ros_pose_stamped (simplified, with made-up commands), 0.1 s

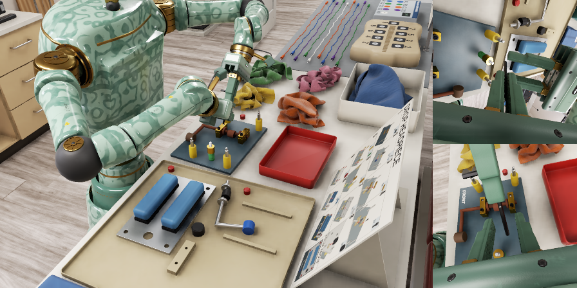R 447 -26 156, 1 74 -67, 100 0 0, 30. L 445 12 183, -2 -66 -75, 1 -75 66, 4. Base. Camera 881 -894 737, -39 72 -57, 90 44 -6
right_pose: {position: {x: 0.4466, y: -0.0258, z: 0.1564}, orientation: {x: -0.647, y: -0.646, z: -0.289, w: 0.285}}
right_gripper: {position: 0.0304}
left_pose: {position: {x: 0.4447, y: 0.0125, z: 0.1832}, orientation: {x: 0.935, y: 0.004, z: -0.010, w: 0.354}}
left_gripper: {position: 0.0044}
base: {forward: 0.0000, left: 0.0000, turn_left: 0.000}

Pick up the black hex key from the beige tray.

right_pose: {position: {x: 0.4453, y: -0.0452, z: 0.1698}, orientation: {x: -0.660, y: -0.638, z: -0.279, w: 0.283}}
left_pose: {position: {x: 0.4440, y: 0.0125, z: 0.1846}, orientation: {x: 0.936, y: 0.001, z: -0.009, w: 0.351}}
left_gripper: {position: 0.0001}
base: {forward: 0.0000, left: 0.0002, turn_left: 0.000}
